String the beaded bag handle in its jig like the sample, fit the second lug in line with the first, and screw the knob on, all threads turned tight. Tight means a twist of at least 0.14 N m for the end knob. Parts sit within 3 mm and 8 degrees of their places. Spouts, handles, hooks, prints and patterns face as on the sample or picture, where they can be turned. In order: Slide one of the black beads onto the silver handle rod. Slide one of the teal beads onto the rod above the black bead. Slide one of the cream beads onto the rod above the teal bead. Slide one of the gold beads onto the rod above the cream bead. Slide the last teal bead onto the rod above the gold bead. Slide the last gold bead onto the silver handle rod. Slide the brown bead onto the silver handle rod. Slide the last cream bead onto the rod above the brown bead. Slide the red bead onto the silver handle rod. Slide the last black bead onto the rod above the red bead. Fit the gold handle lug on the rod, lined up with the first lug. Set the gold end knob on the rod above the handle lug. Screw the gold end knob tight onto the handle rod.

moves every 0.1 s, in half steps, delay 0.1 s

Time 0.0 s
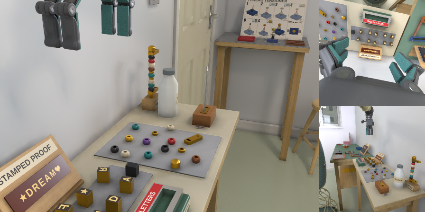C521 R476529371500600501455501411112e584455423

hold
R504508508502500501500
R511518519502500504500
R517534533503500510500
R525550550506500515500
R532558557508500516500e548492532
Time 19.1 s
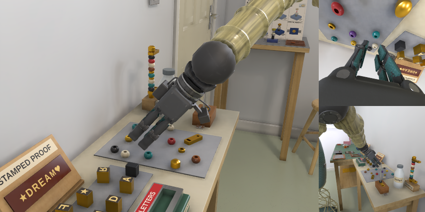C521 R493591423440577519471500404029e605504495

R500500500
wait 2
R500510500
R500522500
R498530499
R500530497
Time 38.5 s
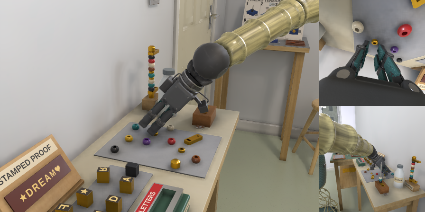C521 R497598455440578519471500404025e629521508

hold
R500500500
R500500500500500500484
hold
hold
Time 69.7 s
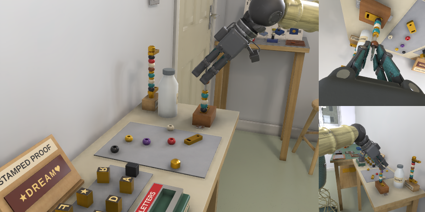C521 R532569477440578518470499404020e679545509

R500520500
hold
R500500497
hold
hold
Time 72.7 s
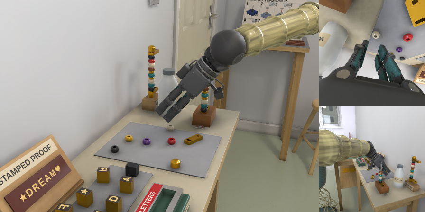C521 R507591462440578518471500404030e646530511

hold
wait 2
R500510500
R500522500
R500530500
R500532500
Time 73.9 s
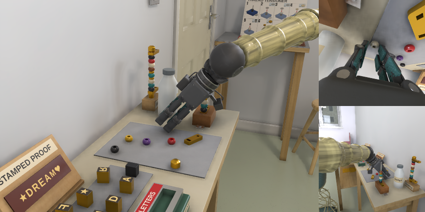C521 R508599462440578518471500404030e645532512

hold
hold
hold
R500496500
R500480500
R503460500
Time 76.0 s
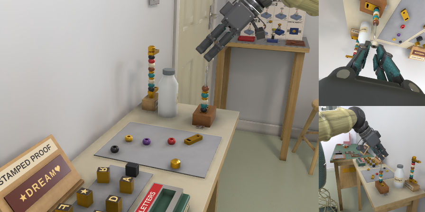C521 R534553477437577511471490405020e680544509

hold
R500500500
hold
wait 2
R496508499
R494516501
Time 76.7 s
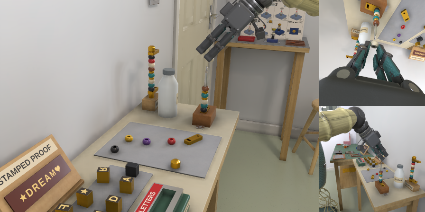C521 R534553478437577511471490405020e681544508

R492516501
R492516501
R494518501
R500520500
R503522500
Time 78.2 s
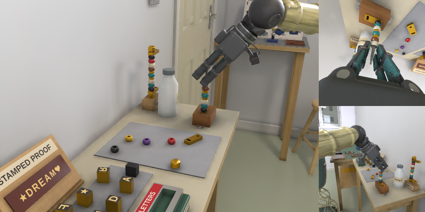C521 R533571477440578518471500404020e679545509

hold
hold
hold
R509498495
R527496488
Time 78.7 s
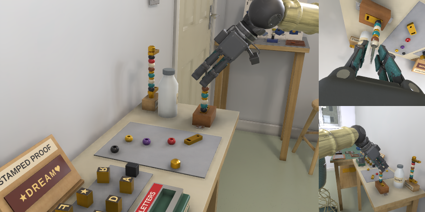C521 R533571477440578518471500404030e679545509

R543494477
R555494464
R541500453
R509510449
R471518445
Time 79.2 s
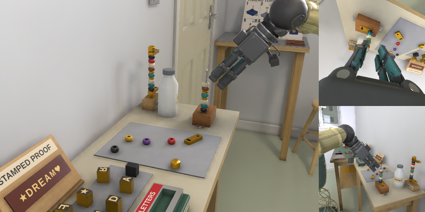C521 R544570469440578518471500404030e686552508

R443524443e425428513
R425528443e400418512
R419528445e390418506
R418526449500500500500e386426501
R418526449e382432495
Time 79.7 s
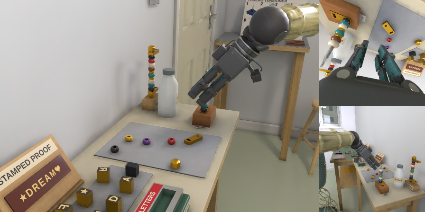C521 R526577454440578519470500404030e664533510

R421534452e385448492
R430544456e395468492
R449546468
R471540482
R489526494
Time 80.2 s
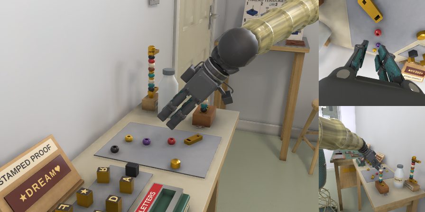C521 R508588442440578519470500404030e635520508

R498512499
hold
hold
hold
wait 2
R500510500
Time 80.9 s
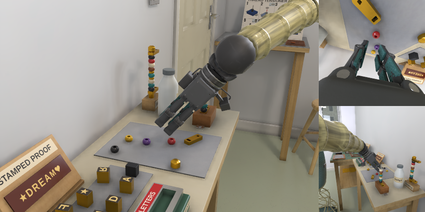C521 R507591442440578519471500404030e632521508

R500522500
R500530500
R501532498
R500524497
R500514497
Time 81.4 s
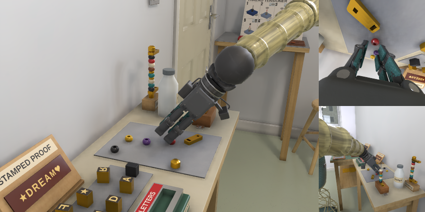C521 R507597442440578519471500404030e631523509

R500506500
hold
hold
R500500497498500499482
hold
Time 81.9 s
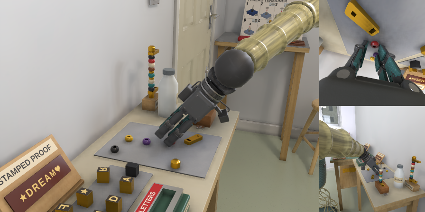C521 R507599442440578519471500404030e630524509

hold
hold
R500496500
R503476502
R505454506e526492500
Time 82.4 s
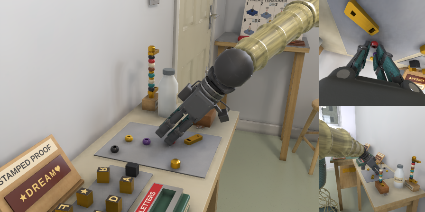C521 R508598442440578518471500404020e630524509

R515430517499500502500e550494501
R527414531e574498502
R537408541496500502500
R540412546494500501500
R540414546494500501500
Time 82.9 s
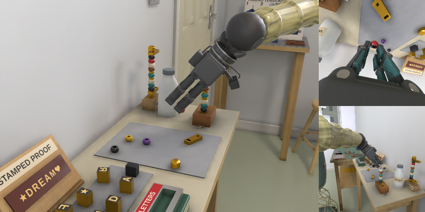C521 R513579449439578516471497404020e646523509

R540414546496500502500
R545418553496502502500
R546428561496502502500
R549450571496500502500e568560500
R547468577e563568500
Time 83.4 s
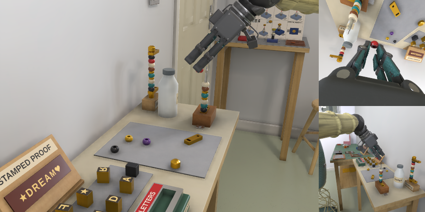C521 R526557463438577513471492405020e669531509

R537488564497500500500
R521500544
R509504522
hold
hold
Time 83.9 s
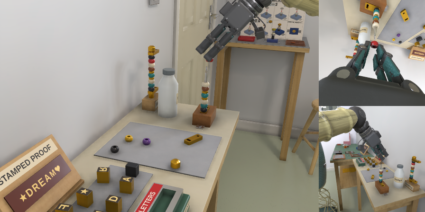C521 R534553478437577510471489405020e680544509

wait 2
R498506499
R496514499
R492518501
R489518501
R494516501
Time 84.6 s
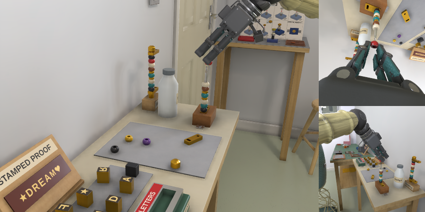C521 R533556478438577511471490405020e680544509

R500518500
R503522500
R501526498503500500500
R499530494511500496500
R497530490518500493500
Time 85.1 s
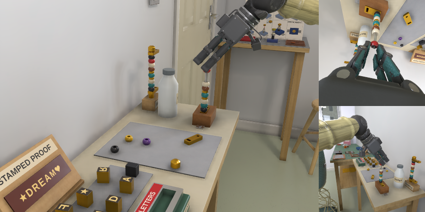C521 R533562478438577511471490405020e681546509

R496524492514500495500
R498516496
hold
hold
hold
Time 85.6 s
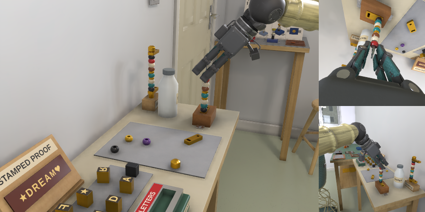C521 R532568477440578518471500404020e678545509

R501500498500500500510
hold
hold
R498498499
R502498497
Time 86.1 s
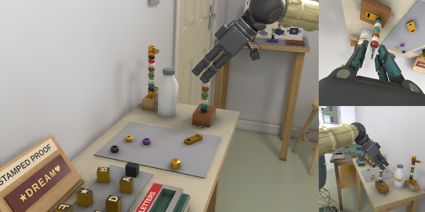C521 R533568477440578518471499404030e679545509

R519496492
R541492483
R556488470
R559490457
R529498449501500498500
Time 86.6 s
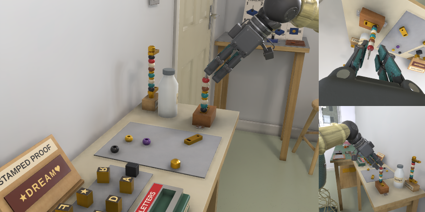C521 R542566473439578518471499404030e684550508

R492506448
R452514448
R426518448
R413520453e398412508
R407522456e389422503
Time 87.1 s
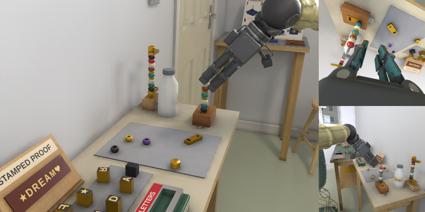C521 R536568460440578519470500404030e674538509

R406522458e386430498
R405520457e382436493
R406520455499500502500e381444487
R407520456e385454482
R405522457e383462478
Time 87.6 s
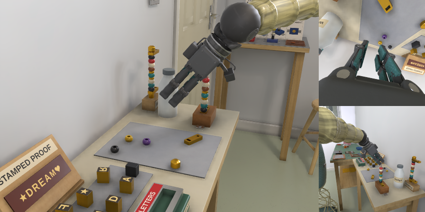C521 R510574448440578519470500405030e642519508

R405522457e384468474
R406524458e388476472
R408526459e392484470
R411534462e395496470
R421542465500500500500e405506472
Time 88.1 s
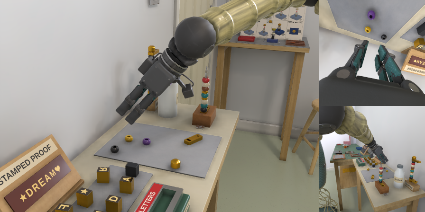C521 R482582435440578519470500405030e611510500

R448542475
R474534488
R491518495
R497506500
hold
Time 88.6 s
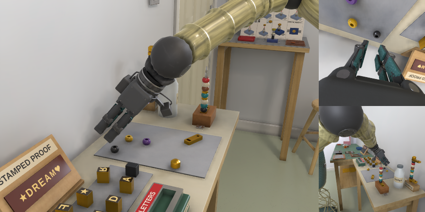C521 R472591430440578519470500405030e595512495

hold
hold
hold
R500510497
R501522496
R502532497
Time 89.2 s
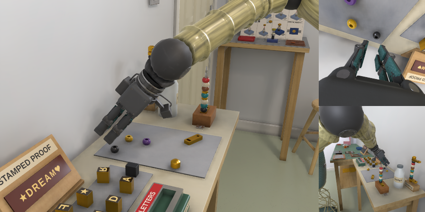C521 R472592430440578519470500404030e595513496

R501532498
R501524498e494518505
R498514499
R500506500
hold
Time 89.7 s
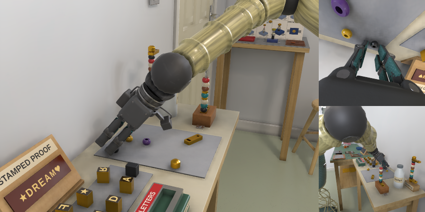C521 R472599430440578519470500404030e593517496

R498500499500500500482
hold
hold
R501500498
R503496500
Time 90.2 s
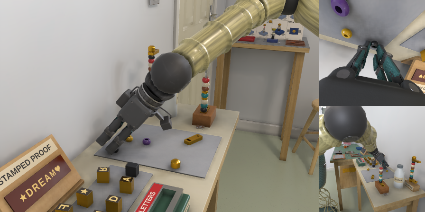C521 R472599430440578519470500404020e593516496

R505478504
R511456509
R531436522499500502500
R550426536497500500500e587484524
R566430546497500500500e602498531
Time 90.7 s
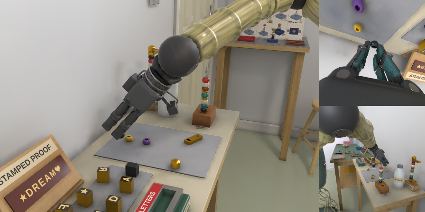C521 R477588434440578518470499404020e600513497

R569438551497500500500e610506531
R573440553496500502500e615514528
R573440553496500502500e613518524
R573442553497500500500e611524520
R571442555497500500500e609530516
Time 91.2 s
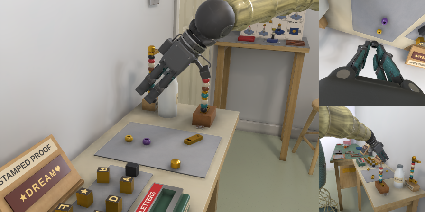C521 R495572447438577515471496405020e630515506

R574444555497500500500e606540513
R579446555497500500500
R580454557497500500500
R580460559497500500500
R580472559497502500500
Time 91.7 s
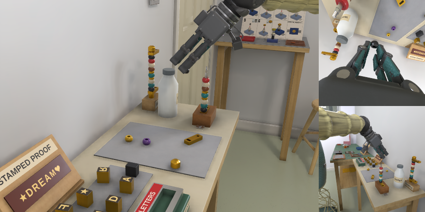C521 R518556464437577512471492405020e660527509

R576482559
R558492550498500499500
R536500535
R517504518
hold
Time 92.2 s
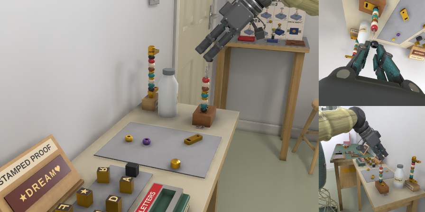C521 R534553477437577511471490405020e680543509

R500500500
hold
hold
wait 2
R497506500
R494514501
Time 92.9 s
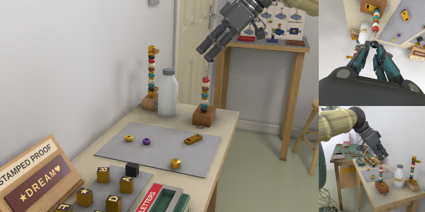C521 R534553478437577511471490405020e680544509

R492516501
R490516500
R494516501
R500518500
R503522500
